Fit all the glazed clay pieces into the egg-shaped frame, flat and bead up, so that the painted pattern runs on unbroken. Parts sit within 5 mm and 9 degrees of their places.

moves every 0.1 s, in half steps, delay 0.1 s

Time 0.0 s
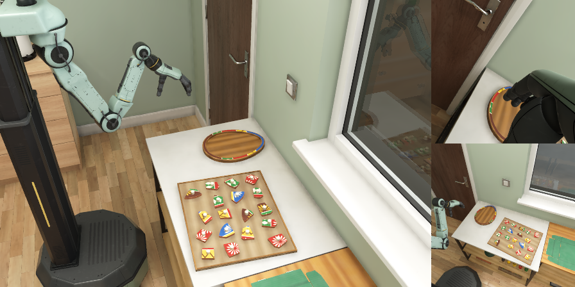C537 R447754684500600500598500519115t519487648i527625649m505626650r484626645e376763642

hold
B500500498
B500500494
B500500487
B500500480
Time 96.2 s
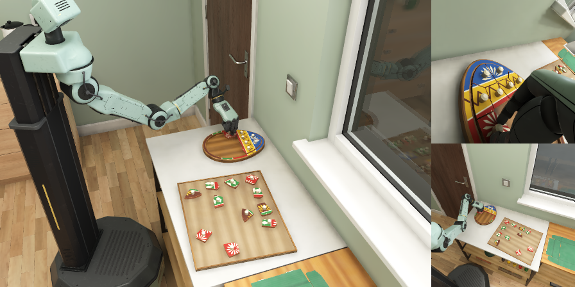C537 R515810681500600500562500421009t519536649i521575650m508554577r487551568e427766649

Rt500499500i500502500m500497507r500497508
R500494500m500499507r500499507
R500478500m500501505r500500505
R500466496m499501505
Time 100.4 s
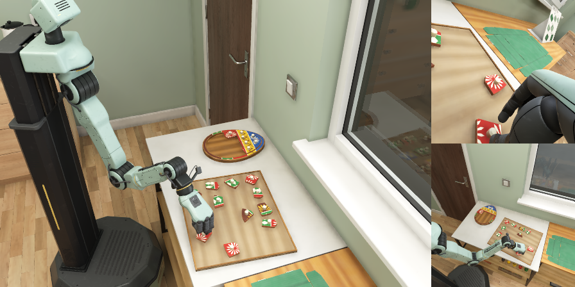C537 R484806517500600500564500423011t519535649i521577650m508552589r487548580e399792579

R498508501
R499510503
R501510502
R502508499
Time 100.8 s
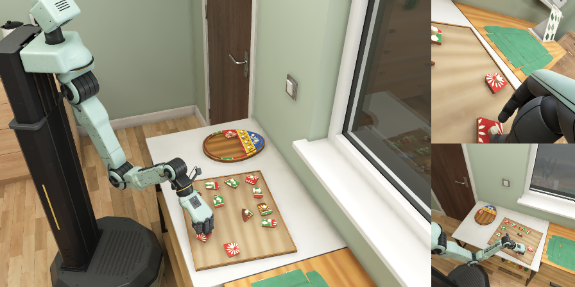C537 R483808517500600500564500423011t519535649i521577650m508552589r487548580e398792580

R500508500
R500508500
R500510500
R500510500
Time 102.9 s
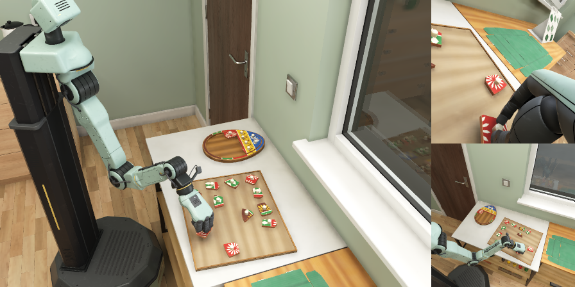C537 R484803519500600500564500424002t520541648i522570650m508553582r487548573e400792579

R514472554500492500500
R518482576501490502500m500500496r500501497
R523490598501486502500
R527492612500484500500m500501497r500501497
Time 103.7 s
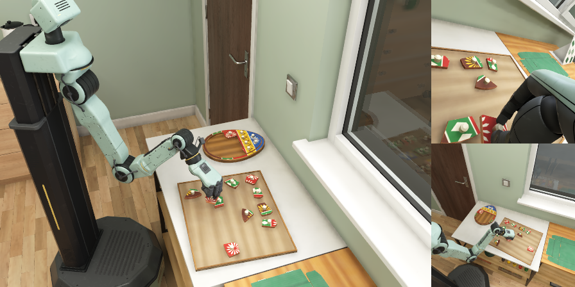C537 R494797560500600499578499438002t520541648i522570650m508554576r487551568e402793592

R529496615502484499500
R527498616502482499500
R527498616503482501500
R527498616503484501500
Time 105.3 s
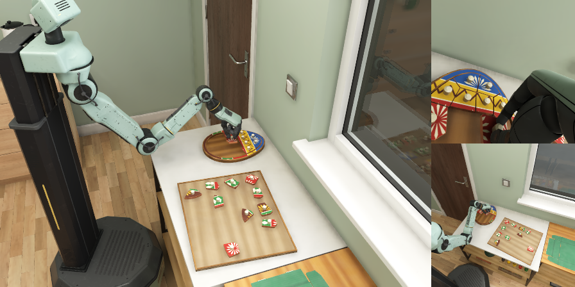C537 R517800661500600499598500482002t520541649i522571650m508554576r487551567e419782627

R514510551502494499500
R510518529502496499500
R504532512
R500538500
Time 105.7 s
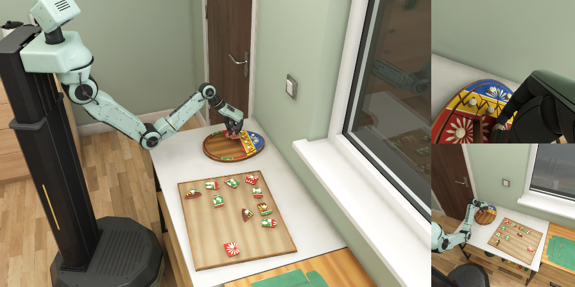C537 R519804669500600499599500485002t520541649i522571650m508554576r487551567e420780630

R500524496
R501506497
hold
hold
hold
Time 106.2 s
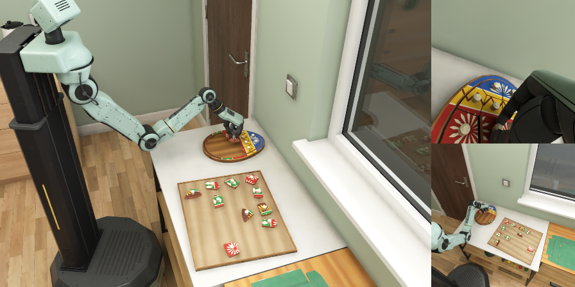C537 R519807669500600500599500485002t520541649i522571650m508554576r487551567e419781629

R499500498
R499502498
R499506498
R500508500
R499508503
R500508504
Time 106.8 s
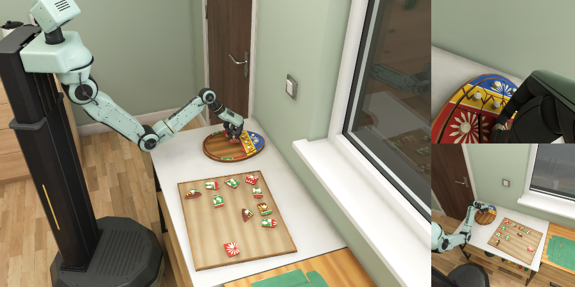C537 R519809669500600500599500485002t520541649i522571650m508554576r487551567e418781629

R502508504
R501506502
hold
hold
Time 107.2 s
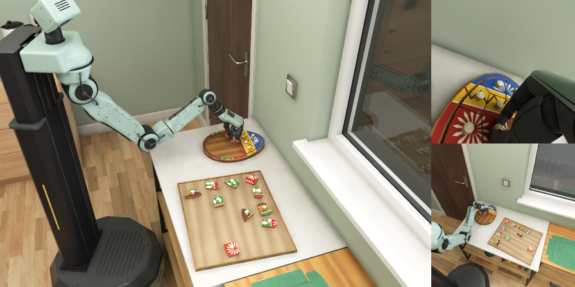C537 R519810670500600500599500485002t520541649i522571650m508554576r487551567e418782629

R499500498t502509497i501491497m500500499
Rt501504499i500496499
Rt500499500i500501500m500500501
Rm500500501
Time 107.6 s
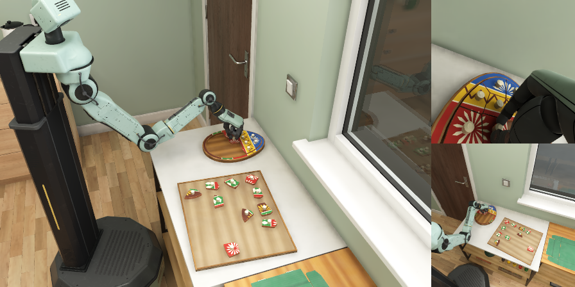C537 R519810669500600500599500485003t520541649i522571650m508554576r487551567e418782629

Rt500499500
Rt500499500i500501500
Rt500498500i500502500
Rt500496500i499505500
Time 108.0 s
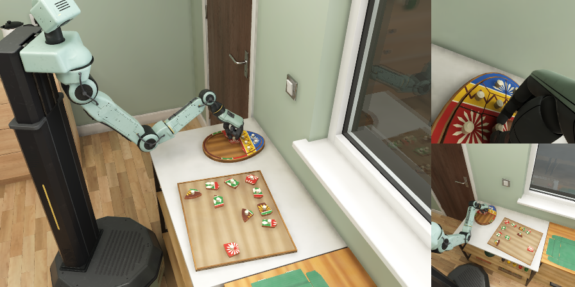C537 R519810669500600500599500485005t520539649i522573650m508554577r487551567e418782629

Ri499504500m500500501r500499501
Ri499502500m500501504r500498506
Rm500499508r500497508
R500488500m500499505r500498508
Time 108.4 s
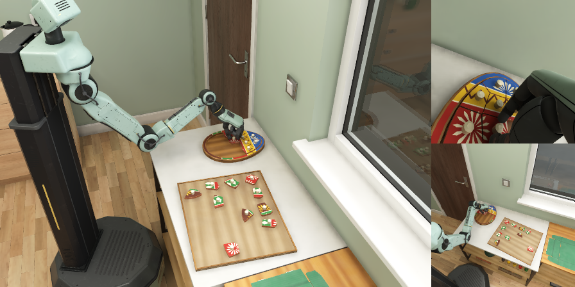C537 R519810669500600500599500485011t520535649i521577650m508554579r487550571e418782629

R501470502m500497506r500499506
R504464494m500499505r500500504
R505468479m500499504
R510474457m500501502
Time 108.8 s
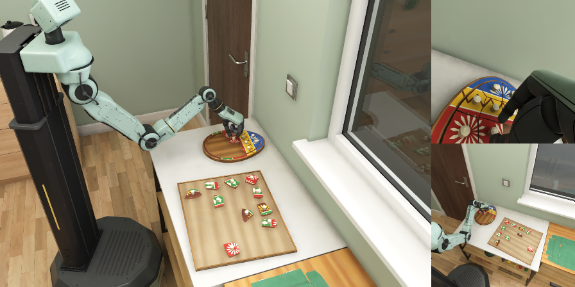C537 R520805668500600500599500485010t520535649i521577650m508551587r487548579e420781629

R513478437500502500500m500501502r500500501
R519482414
R524486396500502500500
R526492386
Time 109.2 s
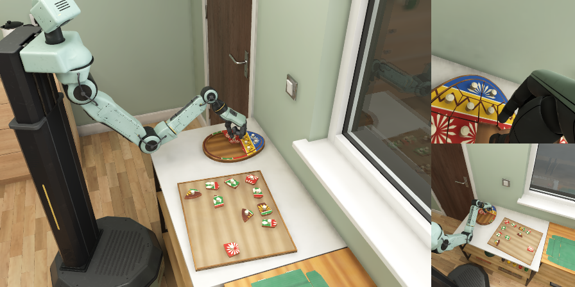C537 R523800653500600500599500484010t520535649i521577650m508552589r487548580e422782622

R527496385500502500500
R526498386
R526500386500504500500
R526506386
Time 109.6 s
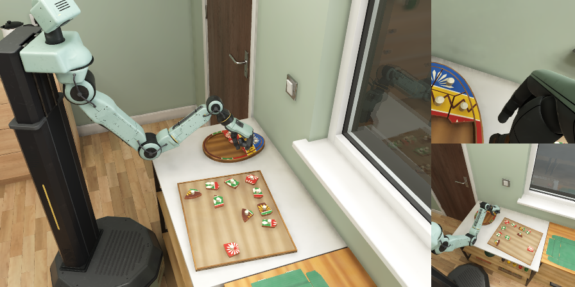C537 R529799627500600500599500483010t520535649i521577650m508552589r487548580e424782611

R527508388
R523510399500502500500
R519510414
R515510436497502499500
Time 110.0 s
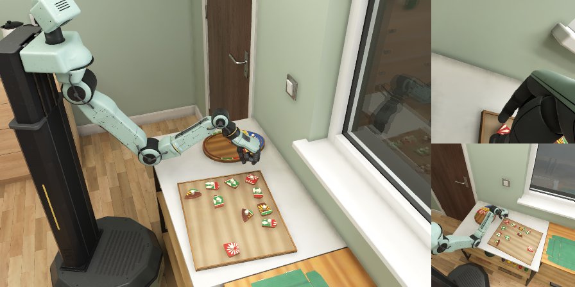C537 R534801604499600501598501481010t520535649i521577650m508552589r487548580e427781601

R509510460
R504514482
R502520495
R500518500
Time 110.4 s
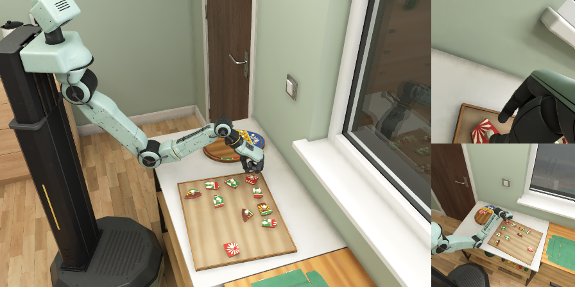C537 R536804596500600500598500481010t520535649i521577650m508552589r487548580e427781599

hold
hold
hold
R498502501
R498508501
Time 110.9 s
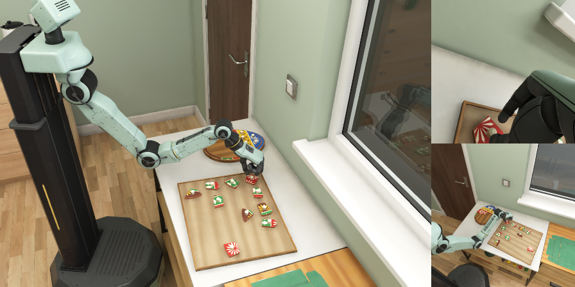C537 R536806596500600500598500481010t520535649i521577650m508552589r487548580e426781599

R500510500
R500510500
R498508501
R498510501
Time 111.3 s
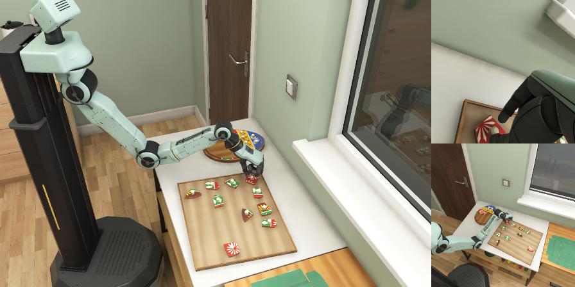C537 R536808596500600500598500481010t520535649i521577650m508552589r487548580e425782599

R500510500
R500508500
R500508500
R500508500
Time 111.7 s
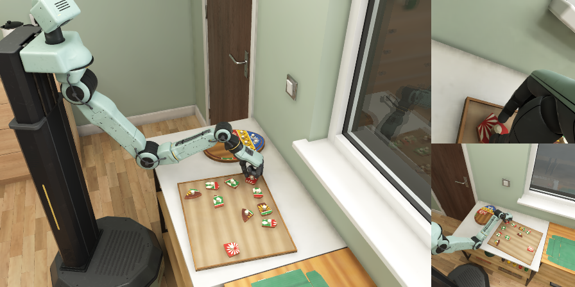C537 R536810596500600500598500481010t520535649i521577650m508552589r487548580e425782599

R500506500
hold
hold
Rt500501500i500498500
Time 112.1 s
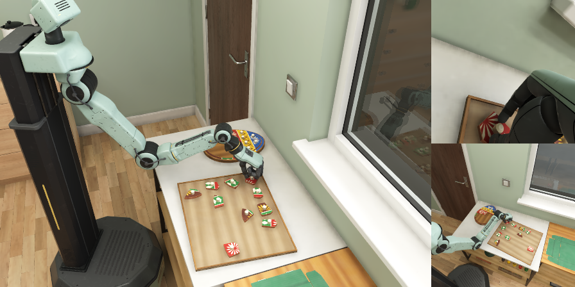C537 R536811596500600500598500481010t520535649i521577650m508552589r487548580e424782599

Rt499504500i500495500
Rt500505500i501494500
Rt500505500i501494500
Rt500505500i501494500
Rt500502499i500497499
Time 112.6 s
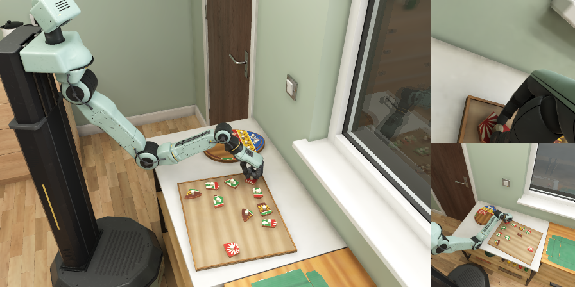C537 R536811596500600500598500481003t520540649i521571651m508552589r487548580e424782599

Rt501505498i501494497m500500498r500500498
Rt501509497i502490496m500500496r500500496
Rt501511497
R500482500m500500496r500500496
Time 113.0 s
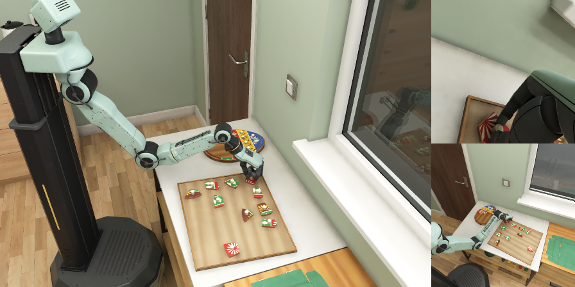C537 R536811596500600500598500481002t520540648i522570650m508553587r487548577e424782599

R500460500m500500496r500500497
R497452508500496500500t501509497m500500496r500500497
R495458521500492500500m500500496r500501497
R489466541500486500500
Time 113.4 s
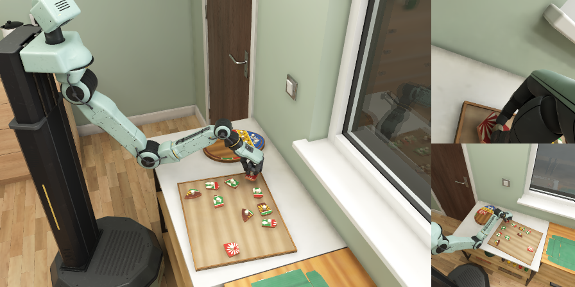C537 R536803598500600500598500483002t520541648i522570650m508553582r487548573e427781600

R485474564501480502500i501490497m500500496r500501497
R480484584501472502500
R477488601500466500500m500501497r500501497
R475494611500464500500
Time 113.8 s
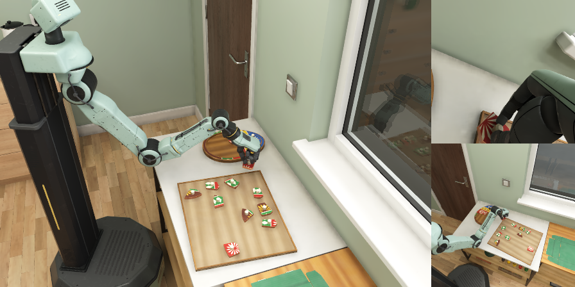C537 R532798613500600500600500500002t520540648i522570650m508553578r487550570e426782605

R473498612500462500500
R473504612501462502500r500502499
R473506612503462501500
R477508601503466501500
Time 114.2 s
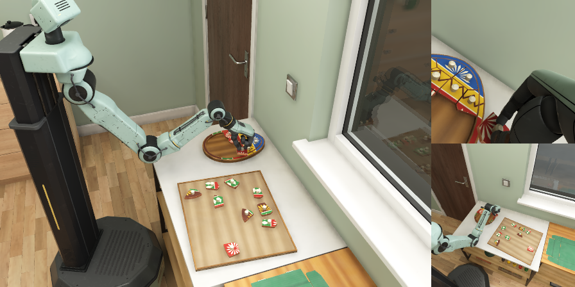C537 R526798638500600499596500529002t520540648i522570650m508554576r487551567e424782612

R480510584503472501500
R486512561502478499500
R490516538500486500500
R494528519
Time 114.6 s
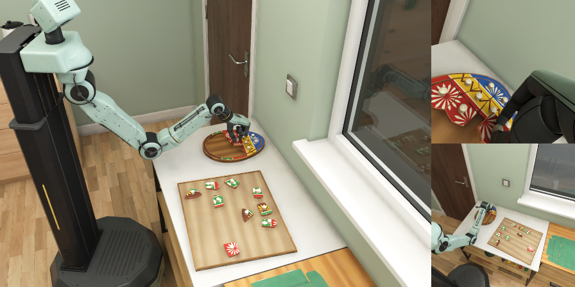C537 R522801655500600499588500547002t520540648i522570650m508554576r487552567e424782616

R498540505502498499500
R500532500
R501512497
hold
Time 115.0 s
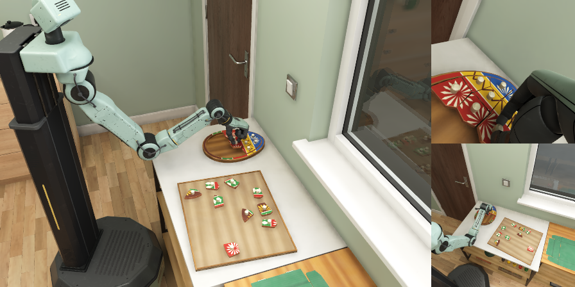C537 R522807656500600500587500549002t520540648i522570650m508554576r487552567e421783616

hold
R500500500
hold
R503502501500498500500
R503504501
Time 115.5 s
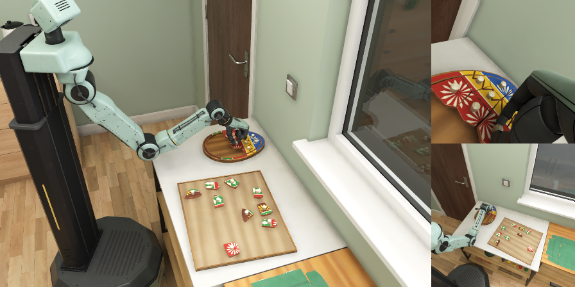C537 R522807656500600500587500549002t520540648i522570650m508554576r487552567e421783616

R502506499
R500508500
R502508504
R502508504
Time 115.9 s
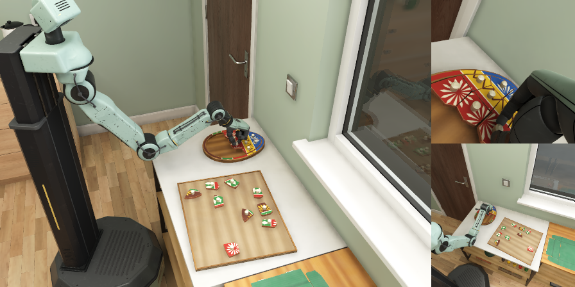C537 R522809656500600500587500549002t520540648i522570650m508554576r487552567e421783616

R503508501
R500506500
R500502500
hold
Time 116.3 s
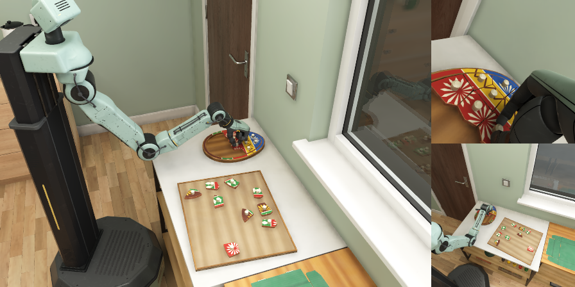C537 R523810657500600500587500549003t520540648i522570650m508554576r487552567e421783616

hold
Rt501506498i501494498
Rt500502500i500499500
Rt500499500i500501500
hold
Rt500499500i500501500
Rt500499500i500501500
Rt500497500i499504500
Rt500497500
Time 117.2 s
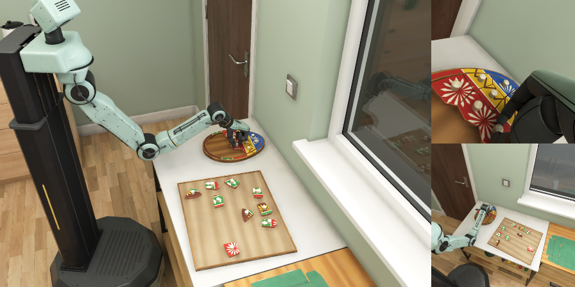C537 R523811657500600500587500549006t519538648i522572650m508554576r487552567e421783616

Ri499504500m500500502r500499503
Rt500499500m500499506r500499506
R500494500t500501500m500499504r500499506
R500478500m500499508r500499506
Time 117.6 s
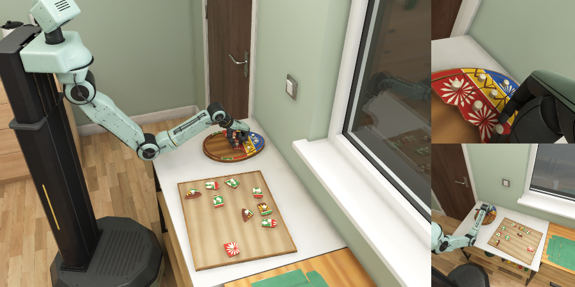C537 R523811657500600500587500549010t519535648i521576650m508553580r487551572e421783616

R500464496t500501500m500501505r500498505
R499464485500502500500t500499500m500501505r500498505
R498472470501506502500t500499500m500500503
R497480445501510502500m500499504
